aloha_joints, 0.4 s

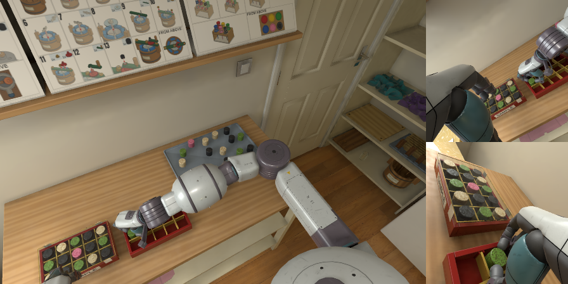R joints 130 6 -99 96 62 -55 57, 683 312 37, 3 3 -100, 71 70 4, 17, tips 24 32 133, 26 84 136, 8 54 82. L joints 98 115 -27 132 108 -76 30, 425 450 331, 0 -1 -100, -100 -1 0, 119, tips 21 14 152, 30 -130 154, 6 -130 154. Torso joints 323. Base. Camera 199 222 1024, 58 -32 -75, -47 -88 1
[1.711, 2.003, -0.478, 2.312, 1.884, -1.333, 0.519, 1.00, 0.021, 0.014, 0.152, 0.030, -0.130, 0.154, 0.006, -0.130, 0.154, 2.267, 0.107, -1.730, 1.683, 1.080, -0.968, 1.002, 0.14, 0.024, 0.032, 0.133, 0.026, 0.084, 0.136, 0.008, 0.054, 0.082, 0.323, 0.000, 0.000, 0.000]

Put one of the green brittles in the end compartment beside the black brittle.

[1.711, 2.004, -0.478, 2.312, 1.885, -1.333, 0.519, 1.00, 0.021, 0.014, 0.152, 0.030, -0.130, 0.154, 0.006, -0.130, 0.154, 2.276, 0.109, -1.718, 1.684, 1.094, -0.977, 0.993, 0.27, 0.024, 0.021, 0.133, 0.024, 0.093, 0.135, 0.008, 0.054, 0.089, 0.323, 0.000, 0.000, 0.000]
